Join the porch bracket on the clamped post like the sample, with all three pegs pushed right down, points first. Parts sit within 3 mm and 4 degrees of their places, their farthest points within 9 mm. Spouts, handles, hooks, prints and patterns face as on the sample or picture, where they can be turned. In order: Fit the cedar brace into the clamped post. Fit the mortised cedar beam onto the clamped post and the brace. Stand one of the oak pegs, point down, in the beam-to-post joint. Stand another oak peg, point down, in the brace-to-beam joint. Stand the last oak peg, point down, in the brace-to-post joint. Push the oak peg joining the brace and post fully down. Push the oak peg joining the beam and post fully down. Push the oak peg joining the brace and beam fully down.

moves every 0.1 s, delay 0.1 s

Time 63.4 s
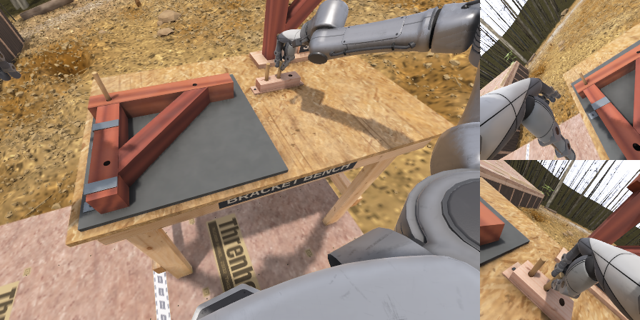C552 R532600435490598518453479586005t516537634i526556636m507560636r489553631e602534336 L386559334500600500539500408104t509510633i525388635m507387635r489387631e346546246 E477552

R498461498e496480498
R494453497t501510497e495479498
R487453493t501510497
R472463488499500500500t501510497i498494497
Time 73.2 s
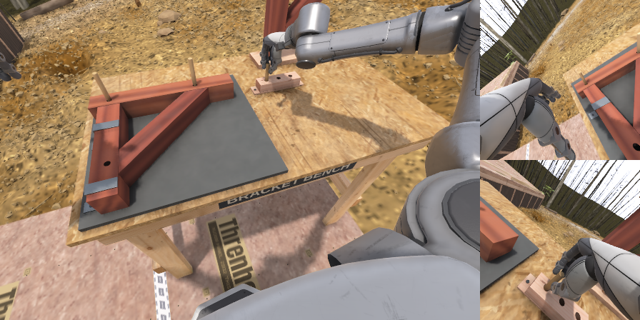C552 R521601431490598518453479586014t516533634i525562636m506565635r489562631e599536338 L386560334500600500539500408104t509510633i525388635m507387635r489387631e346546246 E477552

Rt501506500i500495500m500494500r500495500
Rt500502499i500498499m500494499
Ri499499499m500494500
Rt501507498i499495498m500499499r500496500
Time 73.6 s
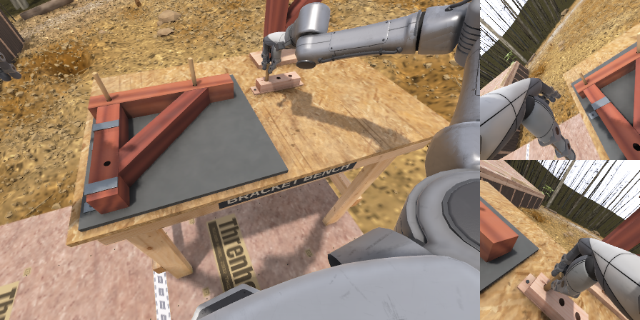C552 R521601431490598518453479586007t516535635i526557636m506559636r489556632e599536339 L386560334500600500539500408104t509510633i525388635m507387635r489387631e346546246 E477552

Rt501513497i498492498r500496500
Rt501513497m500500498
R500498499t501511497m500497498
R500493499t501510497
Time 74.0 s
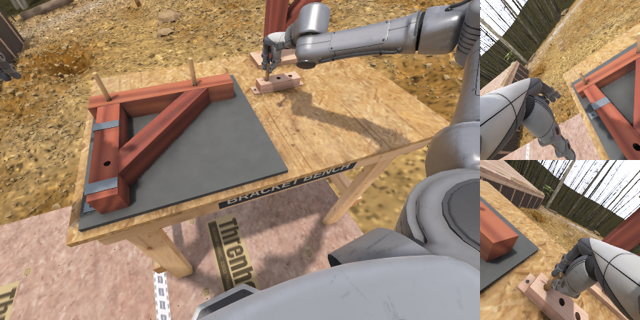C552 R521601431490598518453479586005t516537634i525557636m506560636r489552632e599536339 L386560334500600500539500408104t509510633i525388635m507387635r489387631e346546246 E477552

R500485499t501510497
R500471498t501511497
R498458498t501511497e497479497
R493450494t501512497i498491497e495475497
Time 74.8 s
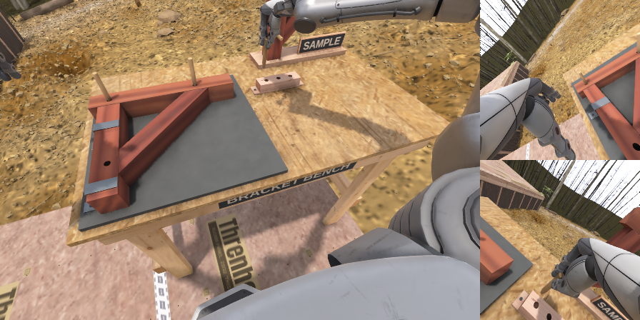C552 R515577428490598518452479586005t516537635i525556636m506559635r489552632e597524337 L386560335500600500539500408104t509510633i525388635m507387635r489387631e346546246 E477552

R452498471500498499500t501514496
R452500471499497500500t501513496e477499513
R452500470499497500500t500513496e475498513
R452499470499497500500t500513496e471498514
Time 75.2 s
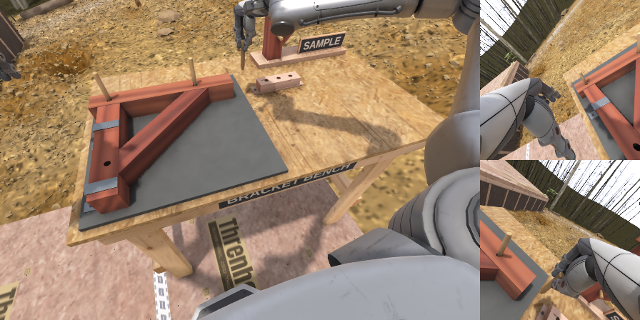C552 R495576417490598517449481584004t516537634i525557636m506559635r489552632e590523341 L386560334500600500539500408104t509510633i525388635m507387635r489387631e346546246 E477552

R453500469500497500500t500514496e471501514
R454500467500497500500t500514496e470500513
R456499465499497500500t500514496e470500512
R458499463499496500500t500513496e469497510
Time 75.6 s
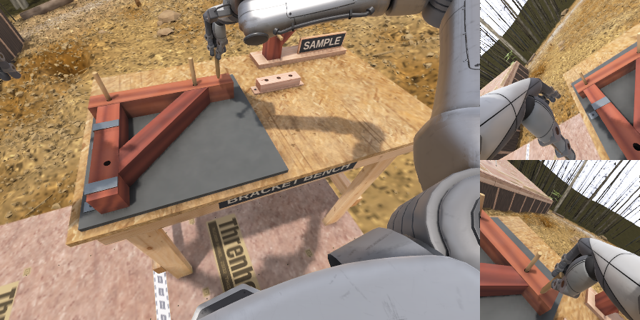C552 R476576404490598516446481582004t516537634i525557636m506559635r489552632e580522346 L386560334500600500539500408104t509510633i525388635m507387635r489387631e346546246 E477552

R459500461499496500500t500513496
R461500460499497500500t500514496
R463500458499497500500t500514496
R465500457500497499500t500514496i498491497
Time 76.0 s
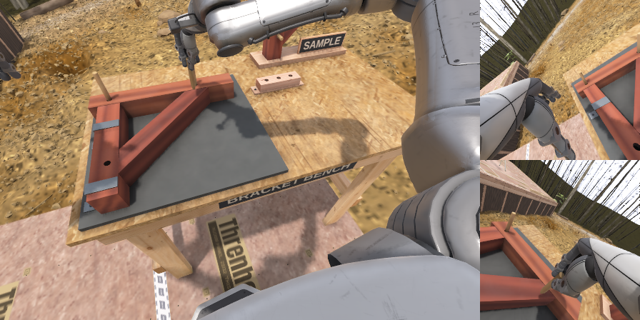C552 R458576389489598514442482580004t516537634i525557636m506559635r489552632e568521350 L386560334500600500539500408104t509510633i525388635m507387635r489387631e346546246 E477552

R467499455500497499500t500513496e466496505
R469499453499497500500t500513496e466495503
R471500452499497500500t500513496e466496502
R473501451499497500500t500513496e466497501
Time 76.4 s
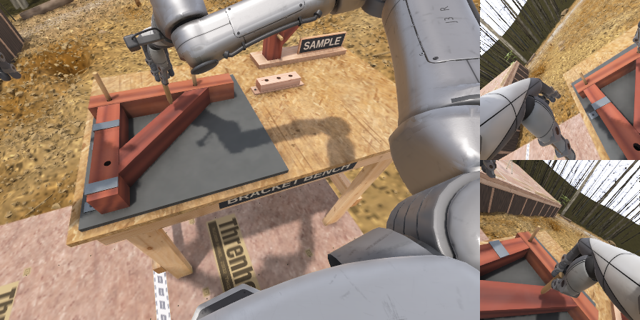C552 R444576371490599513439483577004t516537635i525557636m506559635r489552632e555520352 L386560334500600500539500408104t509510633i525388635m507387635r489387631e346546246 E477552

R474499451499497500500t500513496e464495499
R475499450499497499500t500513496e463495498
R475499450500497499500t500513496e460496496
R474501450500497500500t500513496e458497494
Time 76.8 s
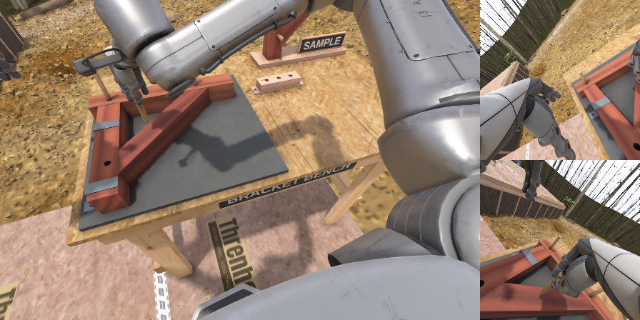C552 R433577351490599512436484575004t516537635i525557636m506559635r489552632e540517351 L386560334500600500539500408104t509510633i525388635m507387635r489387631e346546246 E477552

R474502451499497500500t500513496e457497492
R475506456499497500500t500513496
R477509463t500513496
R483509474t500513496
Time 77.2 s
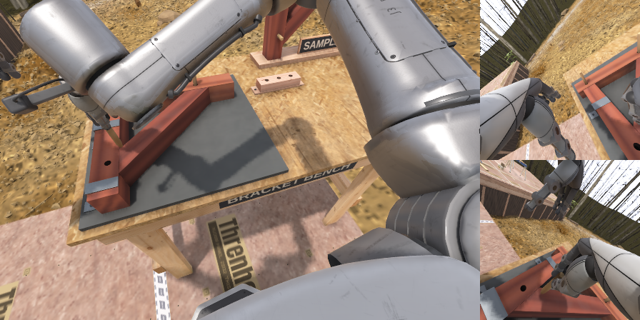C552 R422578332490599511433485572004t516537635i525557636m506559635r489552632e523516349 L386560335500600500539500408104t509510633i525388635m507387635r489387631e347546246 E477552

R489507484t499513496
R496504493t499513496
Rt499513496
Rt499513496
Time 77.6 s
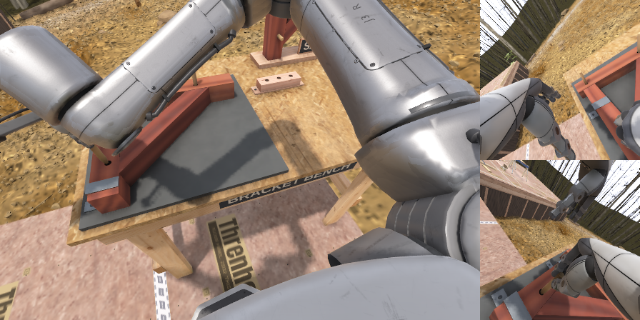C552 R416581324490599511432485572004t516537635i525557636m506559635r489552632e514518347 L386560335500600500539500408104t509510633i525388635m507387635r489387631e347546246 E477552

Rt499513496
Rt499513496
Rt499513496
Rt499513496
Rt499513496
R502499500t499513496
R503499500t499513496
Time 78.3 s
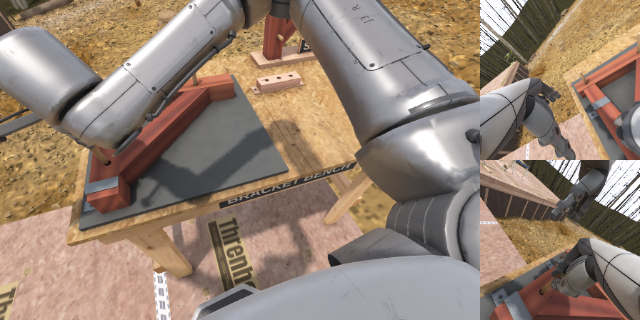C552 R416582324490599511432485572004t516537635i525557636m506559635r489552632e514518347 L386560335500600500539500408104t509510633i525388635m507387635r489387631e347546246 E477552

R503499500t499513496m500497499
Rt499513496
Rt499513496
Rt499513495m500496498
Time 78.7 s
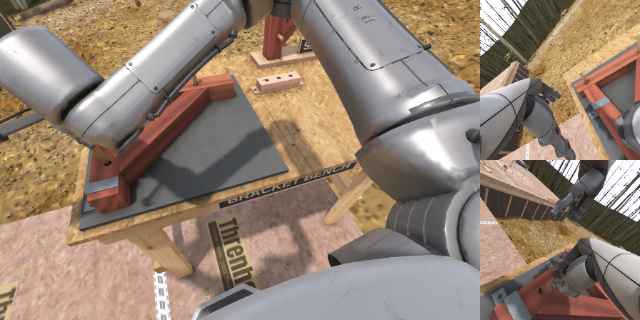C552 R417582325490599511432485572004t516537635i525557636m506560636r489552632e515518347 L386560335500600500539500408104t509510633i525388635m507387635r489387631e347546246 E477552

R501499500t499513495
R499500502t499513496
R499501503t499513496
R500503502t499513496
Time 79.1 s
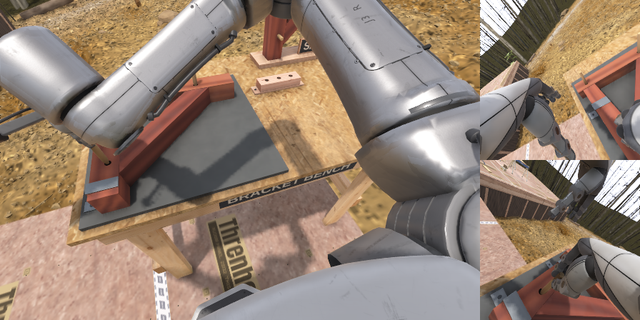C552 R416582325490599511432485572004t516537634i525557636m507560635r489552632e515519347 L386560335500600500539500408104t509510633i525388635m507387635r489387631e347546246 E477552

R501504501t499514496
R501505500t499514496
R501505499t499514496
R502505499t499514496
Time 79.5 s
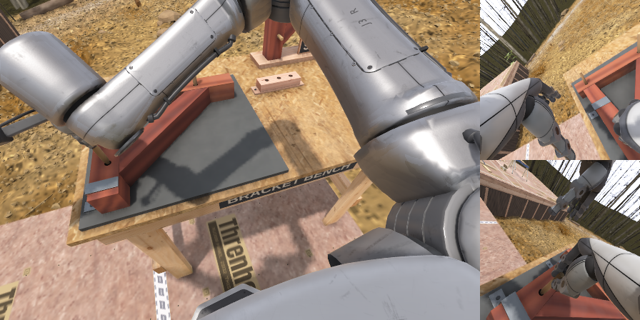C552 R416583326490599511432485572004t516537634i525557636m507560635r489552632e514520347 L386560335500600500539500408104t509510633i525388635m507387635r489387631e347546246 E477552

R502503499t499513496e500500500
Rt499513496
Rt499513496
R501501500t499513496
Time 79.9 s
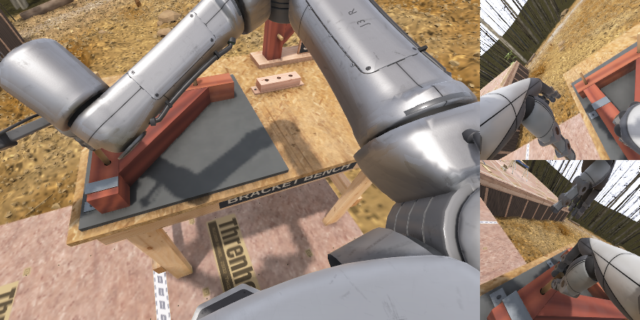C552 R416585326490599511432485572004t516537634i525557636m507559635r489552632e514520347 L386559335500600500539500408104t509510633i525388635m507387635r489387631e347546246 E477552

Rt499513496
Rt499508497i499495498m500498499
R502499499t500501500i500499500m500499500
Rt500499500i500501500m500501500r500501500
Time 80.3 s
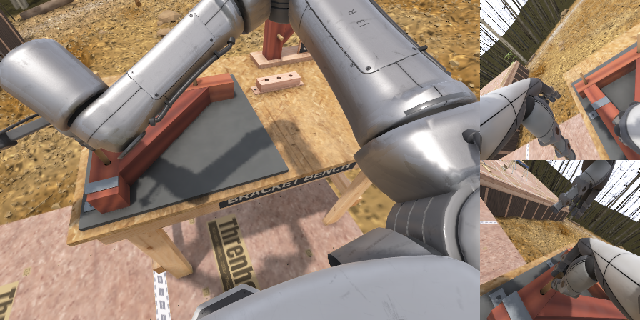C552 R415585326490599511432485572005t516537634i526557636m507560635r489552632e514520347 L386559335500600500539500408104t509510633i525388635m507387635r489387631e347546246 E477552

R502499500
Rt500499500i499501500m500501500r500502500
Ri500504500m500502500r500502500
R501497499t500498499i500507500m500504500r500504500
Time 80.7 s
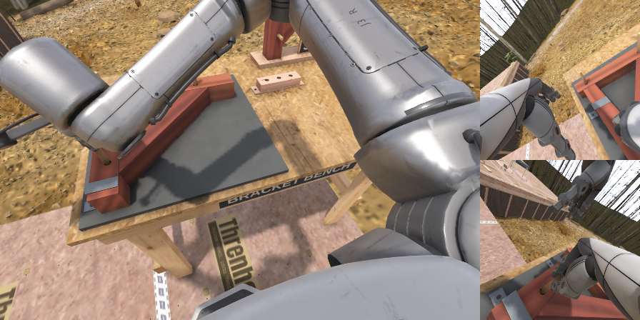C552 R416585326490599511432485572008t516533635i525556636m507561635r489553631e514520347 L386559335500600500539500408104t509510633i525388635m507387635r489387631e347546246 E477552

R501491499t499495499i500510498m500507500r500508500
R501483499t499492499i500518498m500510500r500514500
R500474497501499503500i500514499m500509500r500517500
R498474494501499506500t500497500i500508501
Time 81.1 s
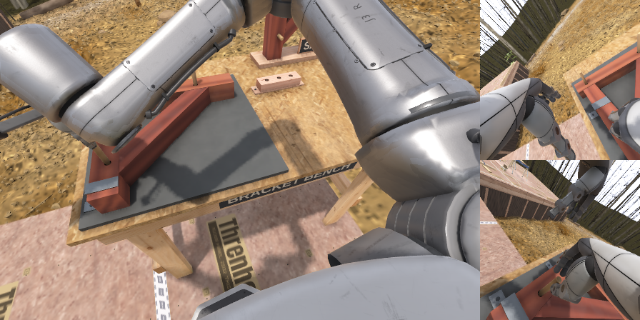C552 R416580326489599511432485572026t515527634i525570635m507570635r489565631e515518347 L386560335500600500539500408104t509510633i525388635m507387635r489387631e347546246 E477552

R496484490501499511500t500501500i500501501
R495496489502499512500
R496501491501498510500
R497501494501499507500
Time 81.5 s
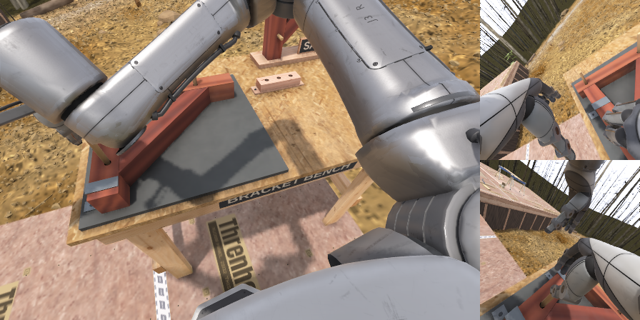C552 R413575322476596513434474570030t515527634i525574636m507574635r489574631e516518348 L386559335500600500539500408104t509510633i525388635m507387635r489387631e347546246 E477552

hold
R501500498
hold
hold
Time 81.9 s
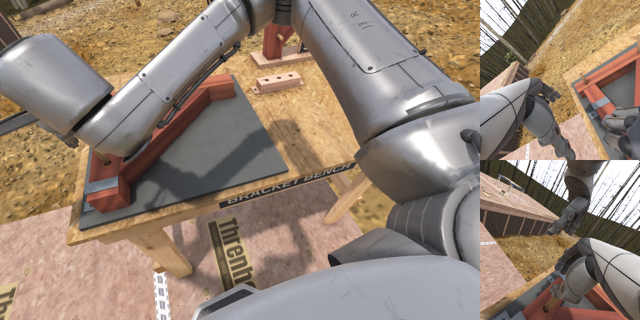C552 R412575321471595513435471570030t515527634i525574636m507574635r489574631e515521348 L386559335500600500539500408104t509510633i525388635m507387635r489387631e347546246 E477552

Rt500501500i501502500
Rt502512500i502519501m500511503r500503501
Rt507541493i503546494m500533504r499519503
Rt512563478i503566478m499565493r496552495
Rt513560470i502557470m498574475r494565482
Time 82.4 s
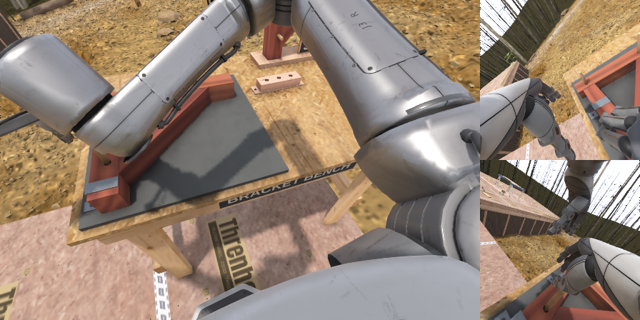C552 R412575321471595513435471570033t519554632i527609634m507598640r488588634e515521348 L386559335500600500539500408104t509510633i525388635m507387635r489387631e347546246 E477552

Ri501529480m498553472r494555473
Rt503513489i500509491m499524481r496529480
Ri500498501
Rt500498501i498463519m500484513r500496504
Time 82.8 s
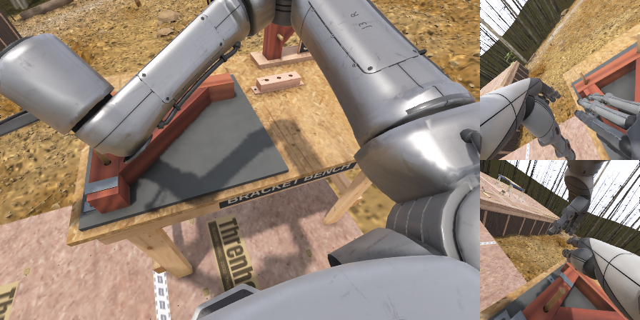C552 R412575321471595513435471570040t529601605i529651609m505664612r482654608e515521348 L386559335500600500539500408104t509510633i525388635m507387635r489387631e347546246 E477552

Rt498489505i495413508m500424524r502459522
Rt496479505i494403465m501386488r506405507
Rt495475505i496438444m501409444r507397458
Rt498486500i497454445m501460437r505436436
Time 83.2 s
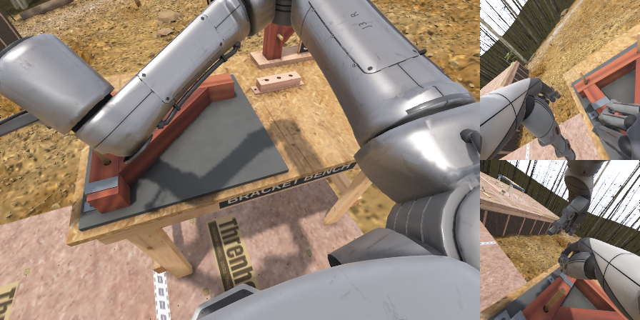C552 R412575321472595513435471570000t526584611i525585627m505561620r486577626e515521348 L386559335500600500539500408104t509510633i525388635m507387635r489387631e347546246 E477552

Rt499495500m500494467r502484455
Rt499497504i498475455
Rt499497505m500500498r500501494
R502501499t499498504m500500498r500501495
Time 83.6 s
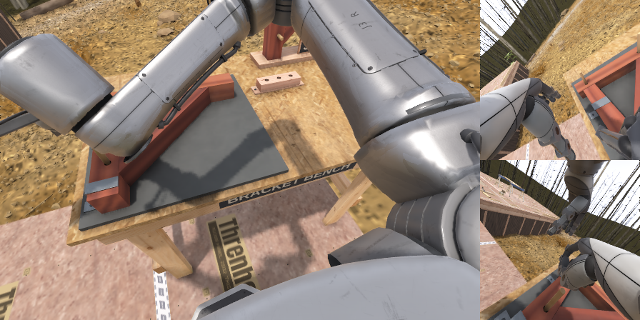C552 R412575321471595513435471570000t525574601i525568615m506543571r489540568e515521348 L386559335500600500539500408104t509510633i525388635m507387635r489387631e347546246 E477552

R502507499t500500506e499504501
R502517499t499499507i498479458e498511503
R501528499t499499508i498481459e495521504
R501534499t499499507e495526505
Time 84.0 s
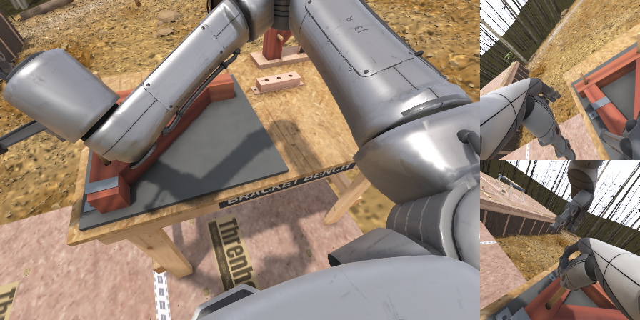C552 R412580321471595513435471570000t525571601i524564614m505543569r489541563e515523349 L386560335500600500539500408104t509510633i525388635m507387635r489387631e347546246 E477552

R502531500t499500506e496525504
R502525500t499498508i498483460e498521504
R502519499t499499505e497518502
R501518499t499497508e498515502
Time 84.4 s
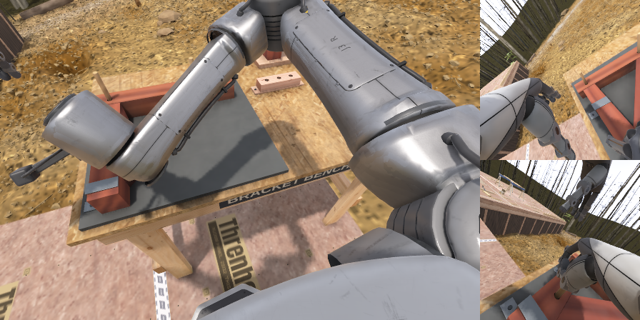C552 R412592321471595513434471570000t525569600i524562614m506543569r489541563e513532350 L386560335500600500539500408104t509510633i525388635m507387635r489387631e347546246 E477552

R501518500t499497509i498486461e499514502
R501519501t499500507
R501520500t499500506m501501500
R501522499t499499506i499488462
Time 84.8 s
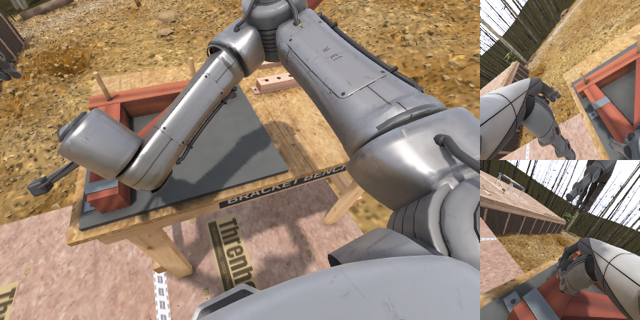C552 R412598321472595513434471570000t524567600i524561613m506543569r489541563e512537350 L386560335500600500539500408104t509510633i525388635m507387635r489387631e347546246 E477552

R501524500t500500505
R501523500t500501506e499519501
R502521499i499489464e500514502
R502522499t499500507r499500501
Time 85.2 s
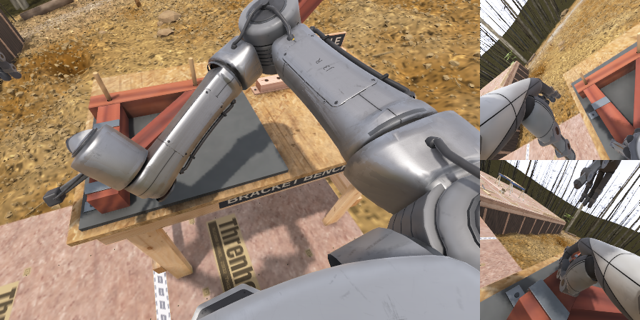C552 R411604322471595515435469569000t524566599i524560612m506544569r489541562e510543351 L386560335500600500539500408104t509510633i525388635m507387635r489387631e346546246 E477552

Rm499499500
Rt499500506i499490465m499498500
R501522500r500498501
Rt499500506
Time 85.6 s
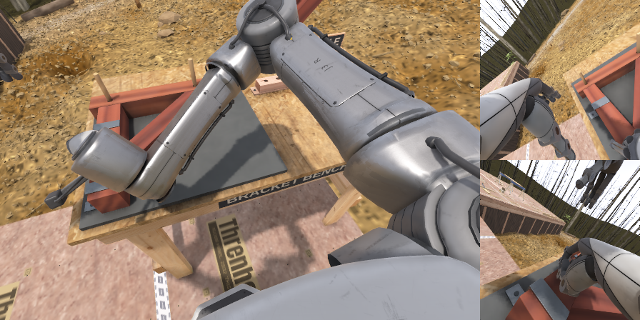C552 R411605322472595516434469568000t524566598i524560611m505545568r489542562e509543351 L386560335500600500539500408104t509510633i525388635m507387635r489387631e346546247 E477552

R501519499t499499507m500498501r500498502
R501514499t499499507i499491466
R501503499m501498501r501499502
R501486499m501498501e508492503
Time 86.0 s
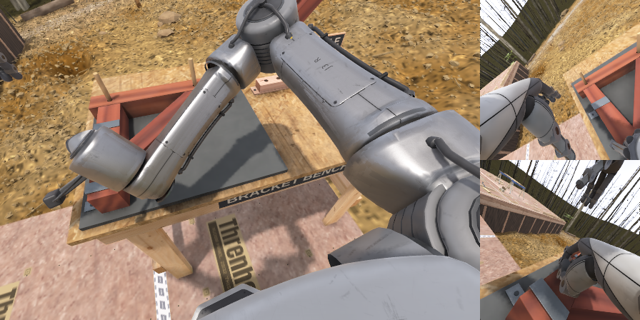C552 R411604322473595516434470569000t524566597i524560611m505544569r489540563e509542351 L386560335500600500539500408104t509510633i525388635m507387635r489387631e346546247 E477552

R500467502e510478502
R499451507r500500499e513468501
R496453517m500501500r499501499e515470501
R490468532e515481502
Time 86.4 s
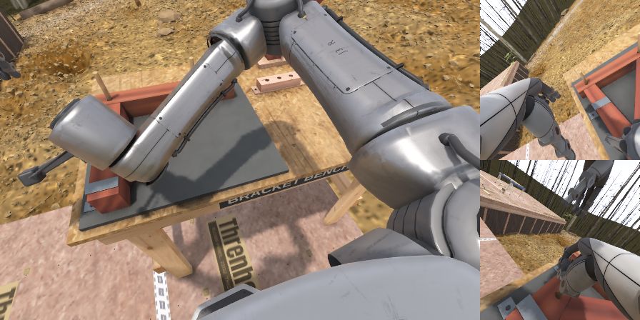C552 R411591323472595513434471570000t524566597i524560610m506542569r490540564e513534350 L386559334500600500539500408104t509510633i525388635m507387635r489387631e347545246 E477552

R485481546e513492503
R483490552e509501503
R482492552e505502502
R483492551e502502501
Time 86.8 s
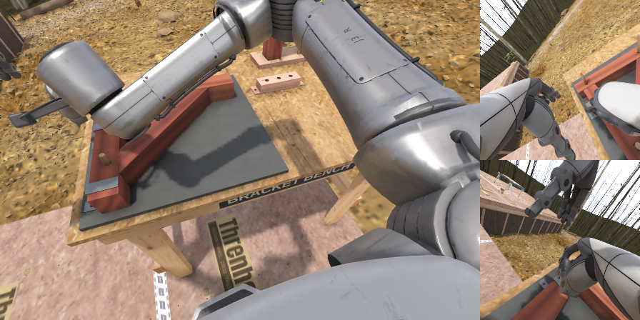C552 R404584342472595512434472570000t525566597i524560610m506543569r489541564e518528351 L386560335500600500539500408104t509510633i525388635m507387635r489387631e347546246 E477552

R483491551e499502500
R483491552e495504499
R483492552e491504498
R483492551t499500508e488505497
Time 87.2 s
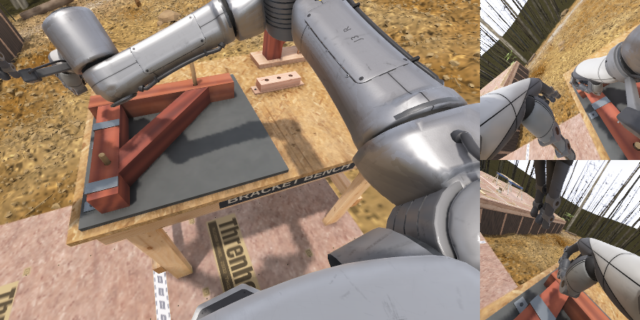C552 R397580363472595512434472570000t525566597i524560610m506543569r489541564e517528351 L386559334500600500539500408104t509510633i525388635m507387635r489387631e347545246 E477552

R485497546e484507496
R488507539e484514497
R491518528t499496509e486520498
R496528515t499499506i499490467e489524500
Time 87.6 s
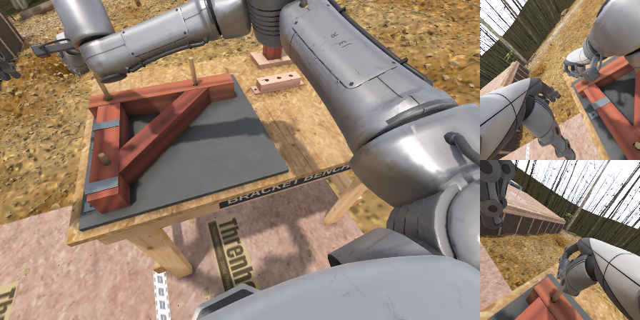C552 R391581381472595512434472570000t525566597i524560611m506543569r489541564e512530349 L386560334500600500539500408104t509510633i525388635m507387635r489387631e347546246 E477552

R500532504
R502528499t499499507
R502523499t499497510
R501524499t499500509
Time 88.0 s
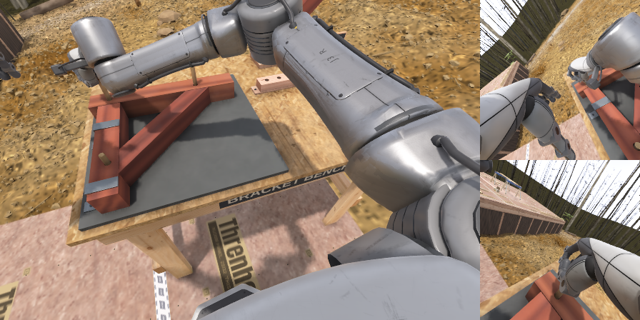C552 R390592383471595513434471570000t524565595i524560610m506543569r489541563e510538350 L386559334500600500539500408104t509510633i525388635m507387635r489387631e347545246 E477552

R500525499t499500507r501500500
R500525499t499497510m499500499
R501525499t499499510
R502524499t499501509r500499500
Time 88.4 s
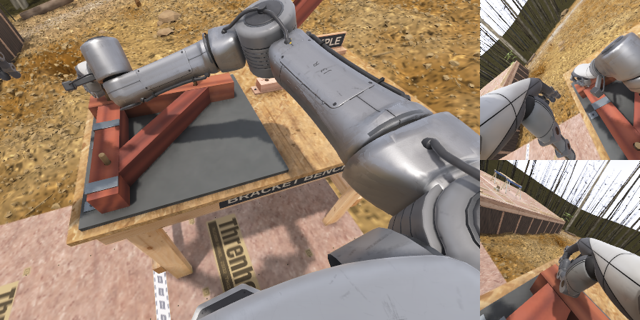C552 R390600384472595514434471570000t524565595i524560609m506543569r490541563e509545350 L386559335500600500539500408104t509510633i525388635m507387635r489387631e347546246 E477552

R502523499m500501500e496516499
R501521499
R501523498
R501524499
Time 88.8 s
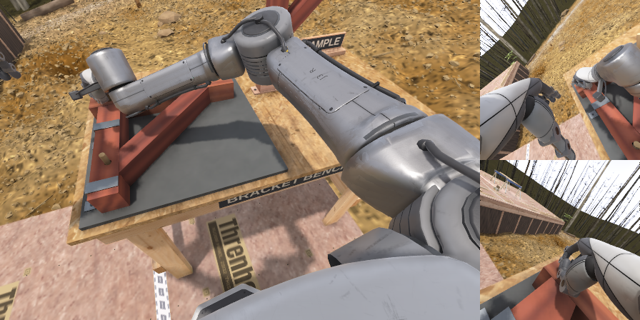C552 R389604385472595516434469569000t525566596i524560610m505544568r489541563e508549351 L386559335500600500539500408104t509510633i525388635m507387635r489387631e346546247 E477552

Rr500499501
R501523499496500501500m501499501
Rm501499502
R500521499
R500515499
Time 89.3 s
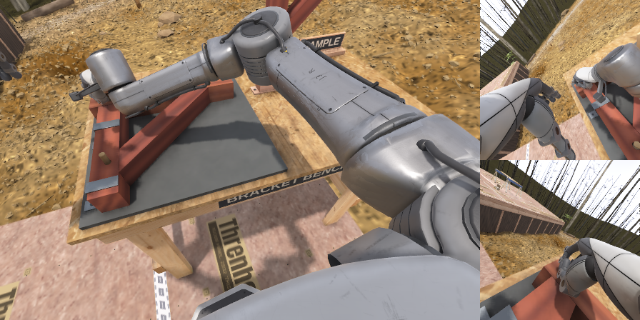C552 R389604385472595516434469568000t525566596i524560610m506544568r489541563e507549351 L386559335500600500539500408104t509510633i525388635m507387635r489387631e346546248 E477552

R501504499t499499507m500499502
R501487500t499499509
R503468500e505477501
R509450501499501502500e509464501
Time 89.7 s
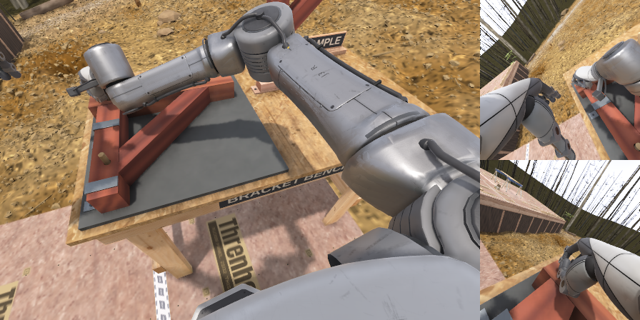C552 R390601384472595514434471569000t525566595i524560609m506543570r490540564e509547349 L386560335500600500539500408104t509510633i525388635m507387635r489387631e347546246 E477552

R522451503499502501500m500500499
R537466509499504500500t498496510r500501500
R547482516499505500500t499499507
R552491519500506500500e543491509
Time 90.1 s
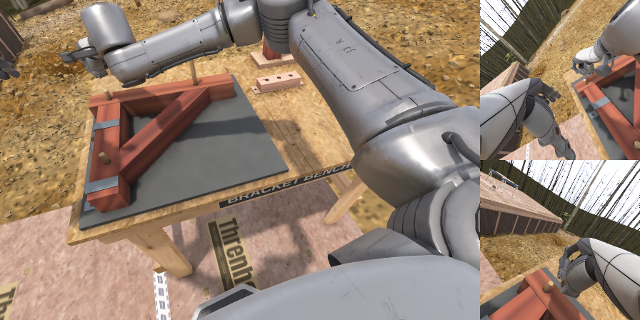C552 R400585387472595514437471572000t525565595i524560609m506543569r489541564e517534352 L386559334500600500539500408104t509510633i525388635m507387635r489387631e347545246 E477552

R553493519500506500500
R554492517500507499500
R554492517500507499500
R554493518499506499500e541494501
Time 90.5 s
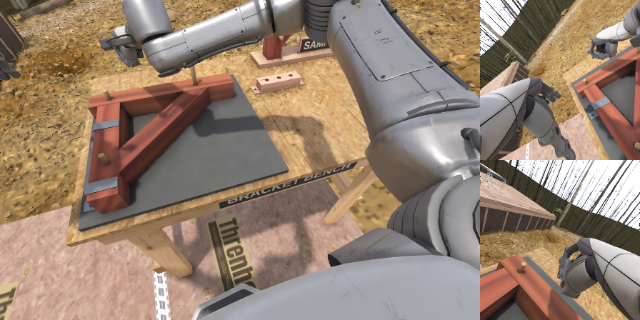C552 R421582394473595517444470577000t525565594i524560608m506543569r489541564e536531354 L386559334500600500539500408104t509510633i525388635m507387635r489387631e347545246 E477552

R554494518499506500500e542491498
R553493518500506500500
R549497516500506499500t499499511
R542506514500505499500t499500508
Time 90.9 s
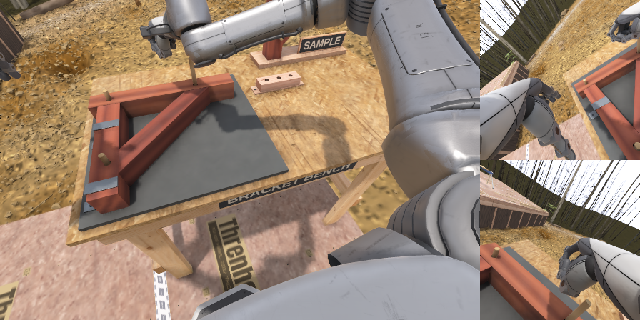C552 R442579402474595519451470582000t525565594i524560609m506543569r489541564e554528354 L386559334500600500539500408104t509510633i525388635m507387635r489387631e346546246 E477552

R530517509t499499509
R516528505500502500500
R505532501t498497511e498520504
R501529499t499501510
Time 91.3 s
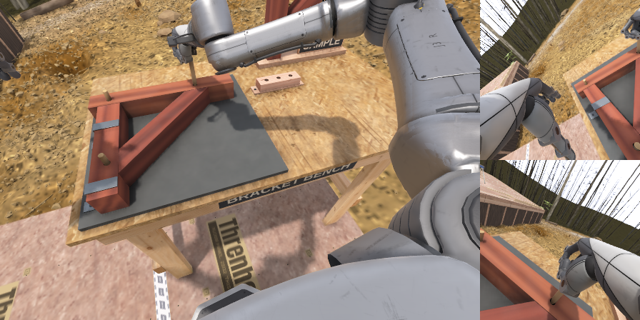C552 R452587405475595520455470584000t525565594i524560609m506543569r489541564e563532353 L386559334500600500539500408104t509510633i525388635m507387635r489387631e346546246 E477552

R500523498t499501508
R501524498499500500500t499499509
R501524500t499500510m499501500
R501525500t499499511
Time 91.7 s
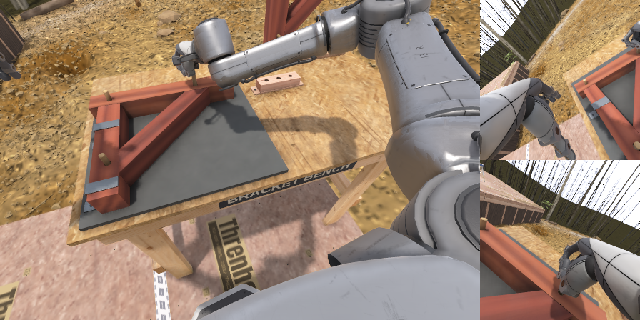C552 R453596405476595520454470584000t525565594i524560609m506543569r489541564e563538355 L386560335500600500539500408104t509510633i525388635m507387635r489387631e346546246 E477552

R500524500t499500510r500499499
R499524500e495516502
R499523501e495514502
R499520502t498496511
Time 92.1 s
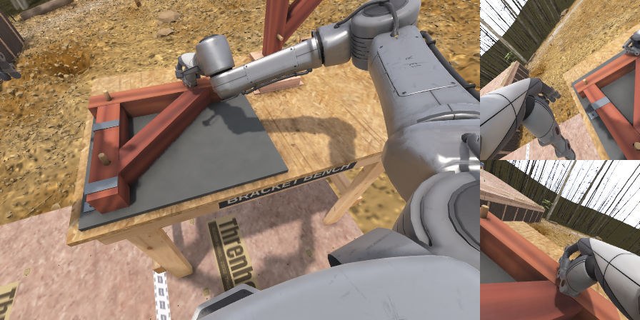C552 R452604406476595521454470584000t525566595i524560609m505544568r490540562e562544355 L386560335500600500539500408104t509510633i525388635m507387635r489387631e346546246 E477552

R499523502t499499508m501500501r499500501
Rt499500510m501499502
R499523501t499500510
R499523501r500499502
